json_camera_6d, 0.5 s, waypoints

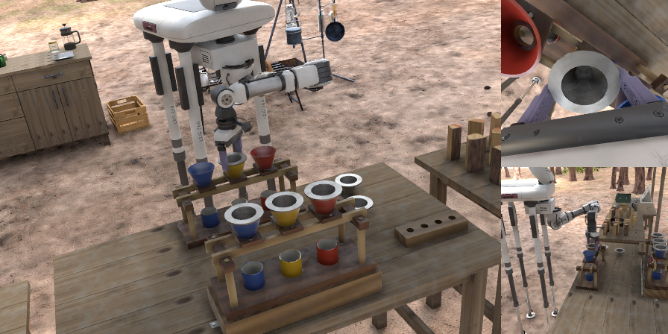R -60 -24 1791, 12 89 44, -42 45 -79, 94. Base. Camera 1010, -12 -89 -45
{"arm": {"position": [-0.060, -0.024, 1.791], "rotation": [0.900, 0.091, -0.426, -0.419, 0.447, -0.790], "gripper": 0.094}, "base": [0.000, 0.000, 0.000]}

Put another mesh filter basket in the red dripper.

{"arm": {"position": [-0.061, -0.027, 1.789], "rotation": [0.900, 0.090, -0.426, -0.419, 0.449, -0.789], "gripper": 0.110}, "base": [0.000, 0.000, 0.000]}
